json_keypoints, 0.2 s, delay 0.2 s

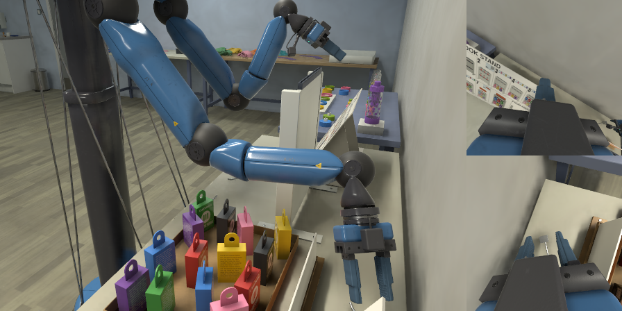R 634 -490 835, 14 -55 -83, -97 -25 0, 46. L 637 188 1171, 81 -5 -58, 7 -98 18, 0. Base. Camera 458 -1006 1301, -13 92 -38, 99 14 0
{"right": {"points": [617.1, -424.8, 933.8, 666.0, -482.1, 834.7, 601.6, -498.5, 834.6]}, "left": {"points": [539.5, 193.7, 1240.7, 637.6, 178.3, 1172.6, 636.1, 198.0, 1169.0]}, "base": [0.0, 0.0, 0.000]}

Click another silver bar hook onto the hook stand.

{"right": {"points": [617.0, -426.4, 927.3, 665.8, -485.4, 829.2, 601.2, -501.1, 829.0]}, "left": {"points": [539.2, 194.0, 1240.7, 637.4, 178.5, 1172.7, 635.9, 198.5, 1169.0]}, "base": [-0.2, 0.1, 0.000]}
